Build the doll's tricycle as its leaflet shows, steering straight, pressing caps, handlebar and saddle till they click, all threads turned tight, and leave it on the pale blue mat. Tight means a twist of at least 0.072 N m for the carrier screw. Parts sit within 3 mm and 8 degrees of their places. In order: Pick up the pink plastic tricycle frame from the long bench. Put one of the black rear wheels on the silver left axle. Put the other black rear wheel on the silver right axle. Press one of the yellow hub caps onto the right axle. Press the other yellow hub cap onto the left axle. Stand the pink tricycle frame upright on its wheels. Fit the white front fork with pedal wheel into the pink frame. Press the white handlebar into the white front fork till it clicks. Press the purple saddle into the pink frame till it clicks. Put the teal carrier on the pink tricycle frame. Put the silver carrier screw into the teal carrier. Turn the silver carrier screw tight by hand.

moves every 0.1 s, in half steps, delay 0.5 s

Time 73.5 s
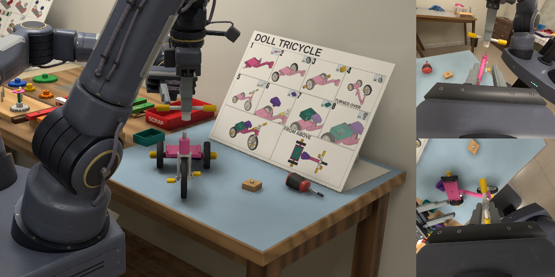C522 R492612568500600500505500400017e489526494 L487617593517525405402492480030e399596643

hold
hold
R499502498
R499506498
R499506498
R499504498
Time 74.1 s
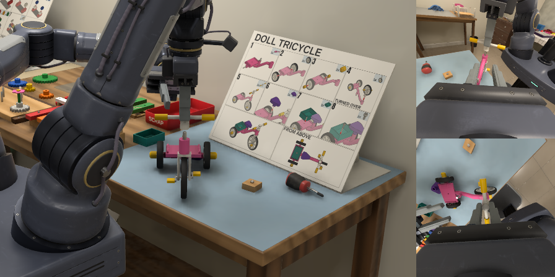C522 R491614567500600500504500400017e489526495 L487617593517526405402492480030e399596643

R499506498e511506504
R499508498
R500510497
R499510498
R499510498
R499510498
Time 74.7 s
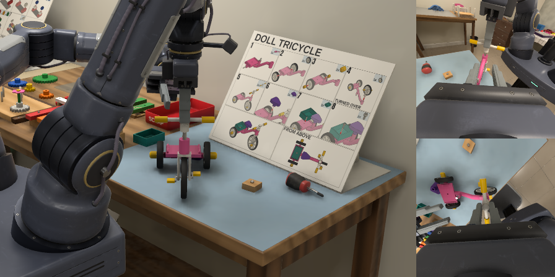C522 R491616567500600500504500400017e490527495 L487617593517526405402492480030e399596643

R499510498
R499508498
R499498498
hold
hold
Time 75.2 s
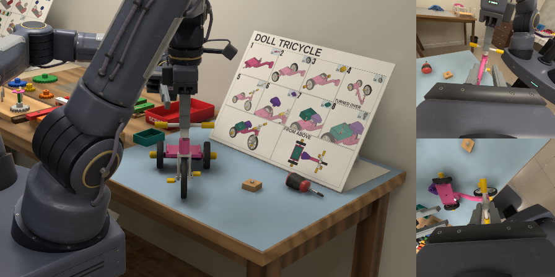C522 R492619567500600500504500400017e492527496 L487617593517526405402492480030e399596643

hold
hold
hold
R499500498
R499504498
R499510498
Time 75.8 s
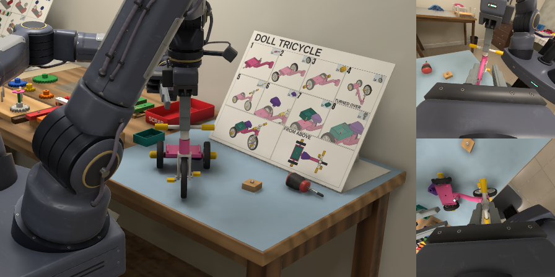C522 R492620567500600500504500400017e492527496 L487617593517526405402492480030e399596643

R499514496
R499518496498500501500
hold
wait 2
R501508494
R499500493497500500515
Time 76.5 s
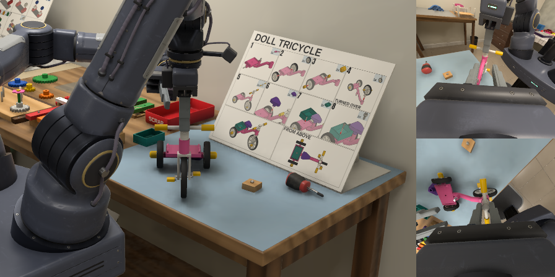C522 R491620568501600500504500400017e492527497 L487617593517526405402492480030e399596643

R499498496
R499498498500500500500
R499498498
hold
hold
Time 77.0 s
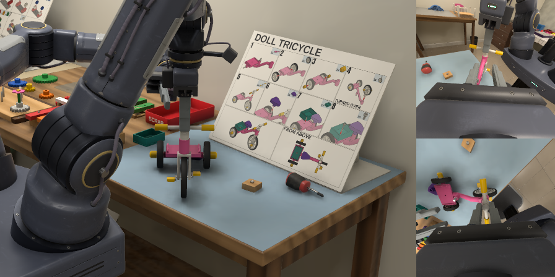C522 R492620567500600499504499400017e492528497 L487617593517526405402492480030e399596643

R499498498
R499490498
R499476498
R499454498 L494496499
R498438501 L487490500
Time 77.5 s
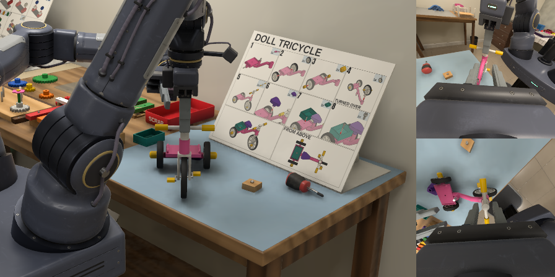C522 R492620567500600499504499400032e492527497 L487617593517526405402492480030e399596643

R498436510500492500500 L470474504
R499450524500482500500 L451456509
R502488547500468500500 L432438514
R503526567500454500500 L419428517
R504556582500444500500 L414426518
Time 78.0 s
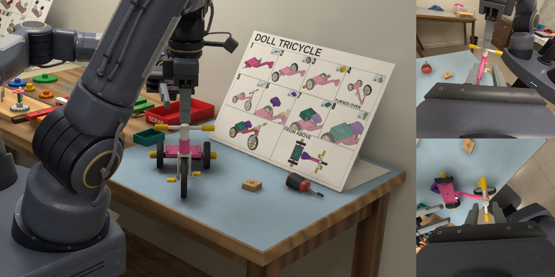C522 R492611567500600500504500400032e489526494 L486616593517526405402492480030e398596643

R503568587500438500500 L419430514
R504574592500436500500e546564602 L436444510
R504576592502434499500e540570601 L458462505
R506574590503436500500e530572594 L481482502
R503574590503438500500e517576591
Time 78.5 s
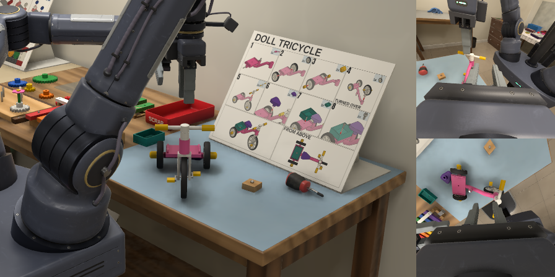C522 R492611581500600499537499407032e495531506 L468600597518526405402492480030e380585644

R503576587502438499500e510582589 L499498498
R504570579502444499500
R503568564503454500500 L499498496
R503560542503470500500
R502544522502484499500
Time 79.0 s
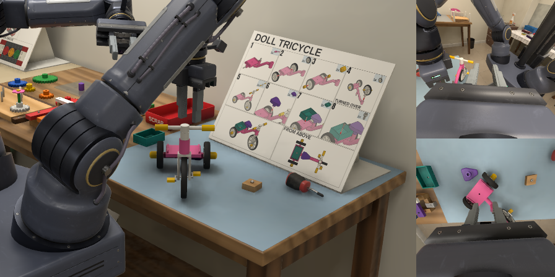C522 R494631606500600499583500444032e504549533 L458592599517526405402492480030e371580643

R501526507
R499512498
hold
hold
hold
